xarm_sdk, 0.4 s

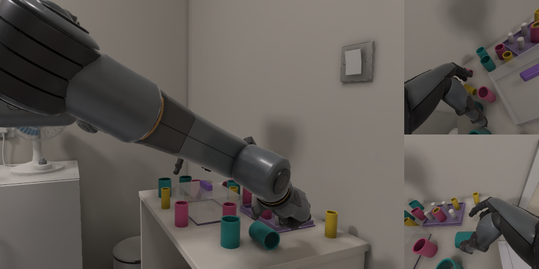R 488 -351 73, 16 71 -69, 94 -32 -11, 43, tips 17 6 123, 27 86 125, 6 43 75, -13 41 66. L 502 56 97, 0 0 -100, -100 0 0, 96, tips 17 13 122, 29 -106 124, 6 -107 125, -18 -107 121. Camera 26 -845 319, 49 87 -10, 87 -49 1
right.set_servo_cartesian([488.2, -351.3, 73.2, -170.5, -45.8, 64.5])
right.set_gripper_position(378)
right.move_thumb(16.6, 5.7, 123.4)
right.move_index(27.1, 86.3, 125.0)
right.move_middle(5.6, 43.4, 75.1)
right.move_ring(-13.1, 40.5, 66.4)
left.set_servo_cartesian([501.9, 56.2, 96.7, 180.0, 0.0, -90.0])
left.set_gripper_position(850)
left.move_thumb(16.8, 12.6, 122.0)
left.move_index(29.1, -105.9, 123.5)
left.move_middle(5.6, -106.9, 124.6)
left.move_ring(-18.0, -107.0, 121.0)

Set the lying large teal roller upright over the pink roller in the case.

right.set_servo_cartesian([477.9, -356.2, 58.8, -170.6, -44.8, 69.4])
right.set_gripper_position(381)
right.move_thumb(17.3, 5.2, 123.8)
right.move_index(26.9, 86.5, 125.0)
right.move_middle(5.6, 43.4, 75.2)
right.move_ring(-13.3, 40.4, 65.9)
left.set_servo_cartesian([502.1, 56.4, 96.5, 180.0, 0.0, -90.0])
